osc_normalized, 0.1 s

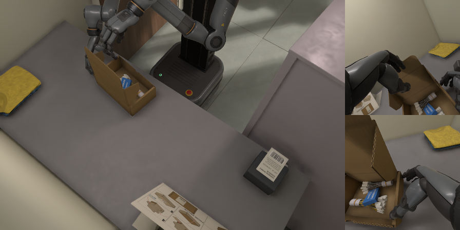R 565 -98 71, 1 70 -72, 90 -32 -30, 96, tips 17 -14 121, 29 103 124, 6 107 125, -18 107 121. L 560 -3 291, 36 -10 -93, -92 14 -38, 43, tips 17 -17 123, 26 -76 125, 6 -77 124, -15 -77 121. Base. Camera 1022 601 1146, -37 -26 -89, -59 81 1

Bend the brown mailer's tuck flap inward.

[0.000, 0.000, 0.000, 0.000, 0.000, 0.000, -0.82, 0.000, 0.000, 0.000, 0.000, 0.000, 0.000, 0.000, 0.000, 0.000, 0.000, 0.000, 0.000, 0.111, 0.001, 0.044, -0.009, -0.011, 0.004, 0.08, 0.000, 0.000, 0.000, 0.000, 0.000, 0.000, 0.000, 0.000, 0.000, 0.000, 0.000, 0.000, 0.000, 0.000, 0.000]
